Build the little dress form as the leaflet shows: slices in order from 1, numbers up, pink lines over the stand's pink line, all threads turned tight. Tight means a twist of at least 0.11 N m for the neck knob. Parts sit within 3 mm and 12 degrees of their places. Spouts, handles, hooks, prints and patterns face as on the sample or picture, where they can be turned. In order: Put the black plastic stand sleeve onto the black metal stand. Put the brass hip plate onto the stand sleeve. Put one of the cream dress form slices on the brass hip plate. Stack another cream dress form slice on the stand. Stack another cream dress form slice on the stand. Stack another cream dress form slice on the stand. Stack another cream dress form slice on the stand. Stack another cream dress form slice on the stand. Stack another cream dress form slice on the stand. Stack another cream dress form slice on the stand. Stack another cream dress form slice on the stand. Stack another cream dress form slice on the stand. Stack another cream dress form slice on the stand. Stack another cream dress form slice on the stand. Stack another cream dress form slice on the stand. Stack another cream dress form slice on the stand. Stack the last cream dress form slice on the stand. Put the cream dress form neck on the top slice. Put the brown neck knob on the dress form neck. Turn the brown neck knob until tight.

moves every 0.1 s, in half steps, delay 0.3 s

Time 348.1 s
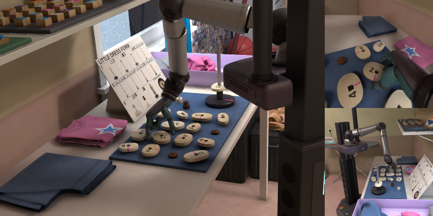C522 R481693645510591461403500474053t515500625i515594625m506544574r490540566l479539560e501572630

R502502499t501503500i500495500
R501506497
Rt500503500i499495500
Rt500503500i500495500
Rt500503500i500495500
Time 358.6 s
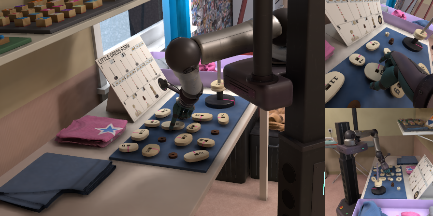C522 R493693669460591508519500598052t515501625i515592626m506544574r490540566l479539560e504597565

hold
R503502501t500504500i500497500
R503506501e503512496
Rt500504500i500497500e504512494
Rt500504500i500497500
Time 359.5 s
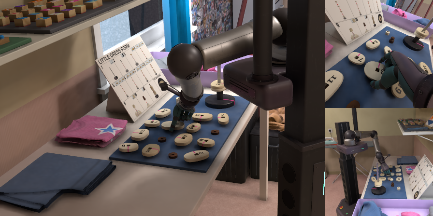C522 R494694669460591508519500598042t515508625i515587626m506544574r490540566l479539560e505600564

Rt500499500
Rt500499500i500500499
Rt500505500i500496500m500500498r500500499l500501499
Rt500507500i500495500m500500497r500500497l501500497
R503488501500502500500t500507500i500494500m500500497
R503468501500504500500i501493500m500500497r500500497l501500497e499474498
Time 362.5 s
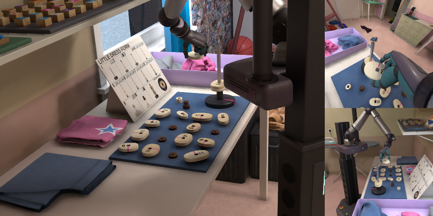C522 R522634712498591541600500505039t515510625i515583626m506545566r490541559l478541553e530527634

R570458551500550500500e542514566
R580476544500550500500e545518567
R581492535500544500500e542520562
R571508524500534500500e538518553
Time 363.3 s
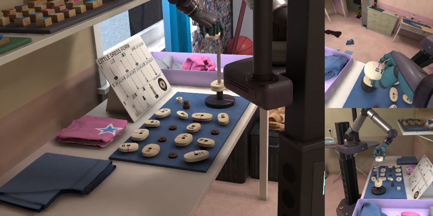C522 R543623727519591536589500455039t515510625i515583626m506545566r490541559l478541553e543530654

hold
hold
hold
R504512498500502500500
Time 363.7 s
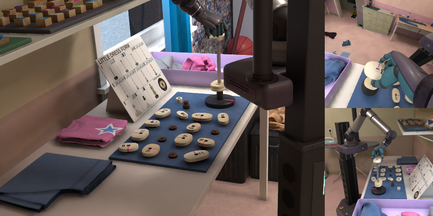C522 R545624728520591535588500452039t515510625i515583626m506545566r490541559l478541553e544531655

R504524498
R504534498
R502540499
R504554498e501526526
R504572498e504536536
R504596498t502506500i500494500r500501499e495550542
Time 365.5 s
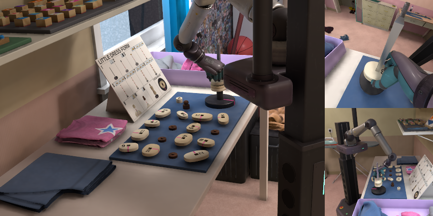C522 R545673728520591535587500451039t515510624i515583626m506545566r490542558l478541553e539559673

Rt500503500i500497500
R502494495t499500500i499500500
R496478486t500498500i500502500
R486460471t500496500i500504500
R469454439t500494500i500506500m500499502r500500502l500500502
R455464409500498500500m500499505
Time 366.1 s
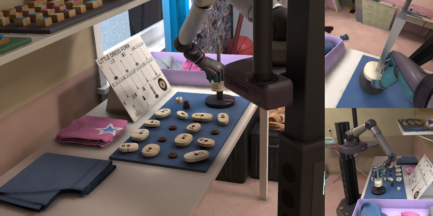C522 R545672727520591535587500451041t515509624i514584626m506545566r490542558l478541553e539559673

R443486383m500500506
R440506372500498500500t500499500m500500505r500500502l500500502
R438522368500498500500m500500503r500497504e447490454
R439530370500496500500m500500502
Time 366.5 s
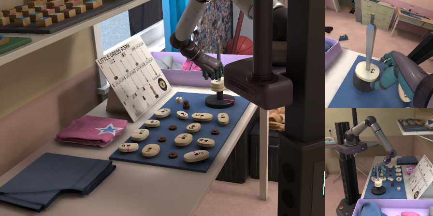C522 R539666716519591536588500452049t515503624i514590626m506544570r490542560l478541555e537551667

R439536370r500499503l500500502
R440536369m500500501r500500502
R440536369500498500500e454520468
R438536368500496500500r500500501e457526474
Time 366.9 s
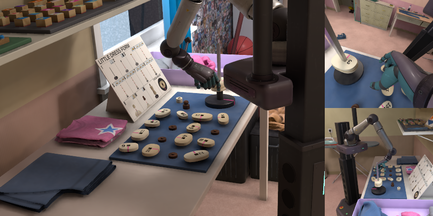C522 R529671695519591536589500454049t515503624i514590626m506544574r490539564l478540557e529549659

R438536368l501499501e455530470
R438536368498496501500e451534466
R439536370e454544473
R439536370498496501500l500499501e452548469
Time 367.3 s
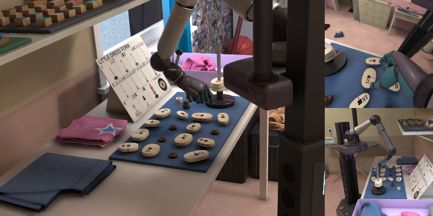C522 R519677673518591537589500455049t515503624i514590626m506544574r490540566l478540558e521553654

R439536370
R441536371500496500500e451554461
R449532387e460554472
R459524409
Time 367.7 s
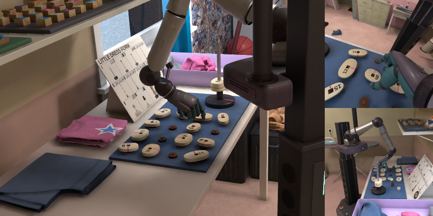C522 R509683653518591537590500457049t515503624i514590626m506544574r490540566l478539559e514559649

R474514444
R488506470
hold
hold
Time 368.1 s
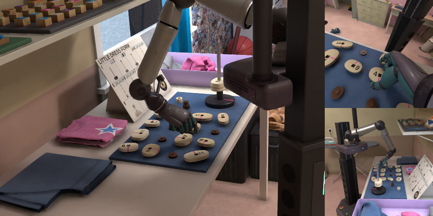C522 R502687637518591537591500458049t515503624i514590626m506544574r490540566l478539560e508567644

hold
hold
R502512499
R503522501
R503532501
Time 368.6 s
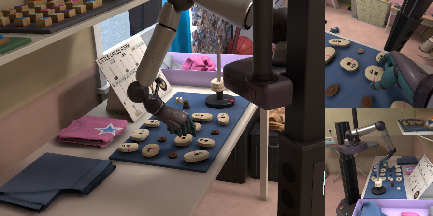C522 R501688635517591537591500458049t515503624i514590626m506544574r490540566l478539560e508567643

R503530501
R502522499
hold
hold
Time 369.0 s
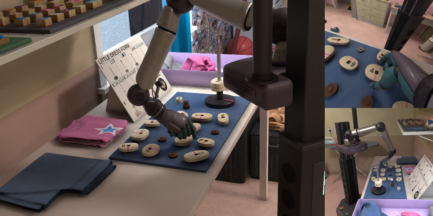C522 R502692635518591537591500458049t515503624i514590626m506544574r490540566l478539560e507571643

hold
R502500499
hold
R502502499t500505500i500497500
R502504499
R502504499t500505500i501497500
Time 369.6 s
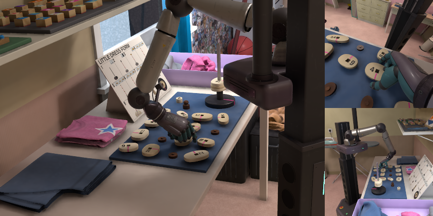C522 R501693635517591537591500458049t515503624i514590626m506544574r490540566l478539560e506572643

Rt500505500i501497500
Ri500497500
Rt500504500i500496500
Rt500504500i500496500
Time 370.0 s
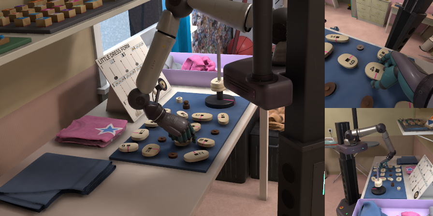C522 R501694635518591537591500458041t515509624i515586626m506544574r490540566l478539560e506573643

Ri500496500
Rt501500500i500499500
Rt500504500i500495500m500500498r500501499l501501499
Rt500506500m500500497r500500497l501501497
Rt500507500i501494500m500500497
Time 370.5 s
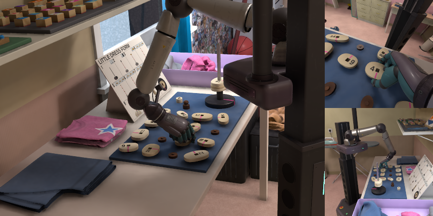C522 R501694635517591537591500458036t515512624i515583626m506544574r490540566l478539560e506573643

R502496499m500500497r500500497l500500497
R502476499500496500500i500493499m500500497r500500497
R504454500500490500500m500500497r500500497l500500498
R508436507500476500500m500500497r500501498l500501498
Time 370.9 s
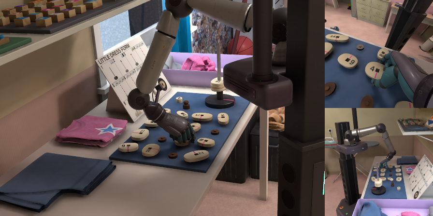C522 R501694635517591537591500458035t515513625i515582626m506544571r490540563l479540557e506573643

R512428516500464500500
R515426528500454500500
R520430537500450500500t500507499i501494500m500500498r500501499l500500499
R522436547500450500500
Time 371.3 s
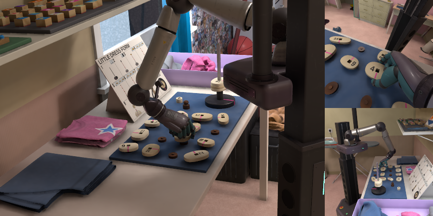C522 R502687636515591538594500465035t515513625i515582625m506544567r490540560l478540554e508565643

R526440554500450500500
R525446559502450499500
R527450562502448499500
R528454564502448499500e538438491
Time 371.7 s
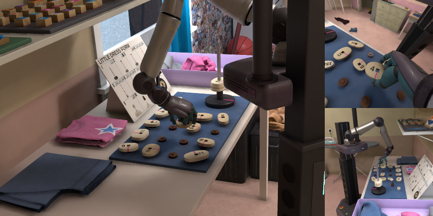C522 R504677642504592540600500491035t515513624i515582625m506544565r490541559l478540553e513553641

R529456566500448500500e541438494
R529456566500450500500
R529456566500450500500
R530456568500450500500
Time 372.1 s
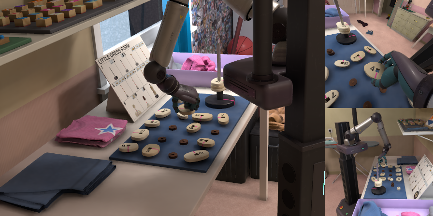C522 R507669653492591540598500519035t515513624i515582625m506544565r490541559l478540553e519543641

R530456568500450500500
R528456569502450499500
R528456569502450499500
R528458569503448501500
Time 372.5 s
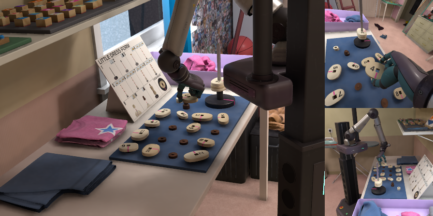C522 R510662664481592536589500546035t515513624i515582625m506544565r490541559l478540553e527533641

R528458569501448502500
R528458569500448500500
R528456569500450500500
R528456569500450500500
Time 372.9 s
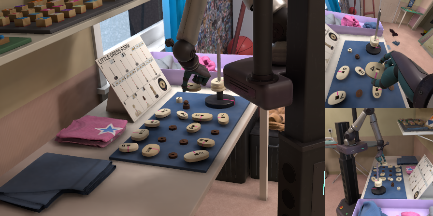C522 R514656675472591529572500569035t515513624i515582625m506544565r490541559l478540553e537525641

R528456569500450500500
R528456569500448500500
R528456569500448500500
R528456569501448502500
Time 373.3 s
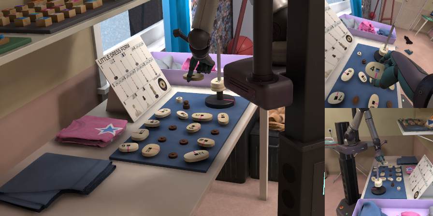C522 R517649686465591520550500586035t515513624i515582625m506544565r490541559l478540553e549518641

R528456569501450502500
R528458569503450501500
R528456569502448499500
R528458569502448499500
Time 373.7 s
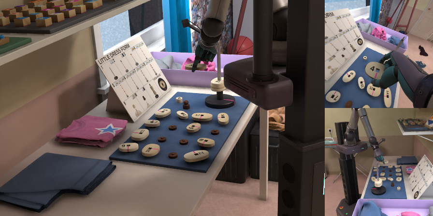C522 R520642697460591509524501597035t515513624i515582625m506544565r490541559l478540553e563514643

R526458570500448500500
R527458571500448500500
R527456571500448500500
R528454573503450501500
